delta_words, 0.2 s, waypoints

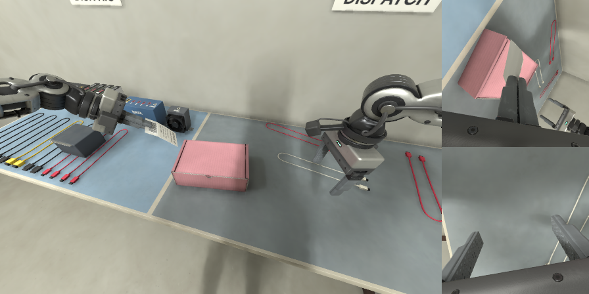R 270 333 238, 0 100 0, 0 0 100, 90. L -225 291 386, 75 62 24, 59 -78 19, 0. Base. Head 0 45. Camera 483, 0 71 71, 100 0 0

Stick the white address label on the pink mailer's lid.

R right 0 L right 56 up 1 near 7 cw 8 close 1 B500500500
